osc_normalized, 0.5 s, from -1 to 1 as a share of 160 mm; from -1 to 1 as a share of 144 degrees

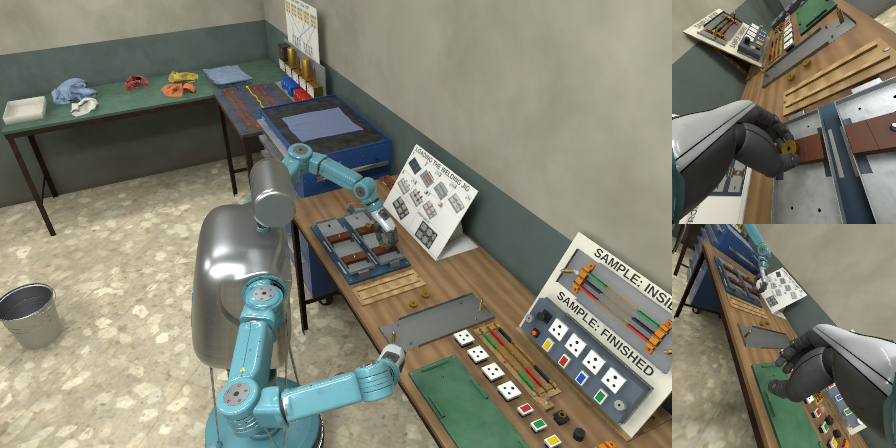R 392 -437 192, 15 21 -97, 55 79 26, 22, tips 15 29 124, 22 65 125, 4 65 125. L 535 242 63, 1 1 -100, -65 76 0, 18, tips 16 -30 124, 24 -64 125, 7 -62 125. Base. Camera 173 -1203 1198, 10 81 -57, 99 -15 -4

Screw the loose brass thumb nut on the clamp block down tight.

[0.000, 0.000, 0.000, 0.000, 0.000, 0.000, 0.54, 0.000, 0.000, 0.000, 0.000, 0.000, 0.000, 0.000, 0.000, 0.000, -0.001, 0.001, 0.000, -0.001, 0.001, -0.356, 0.94, 0.000, 0.000, 0.000, 0.000, 0.000, 0.000, 0.000, 0.000, 0.000, 0.000, 0.000, 0.000]
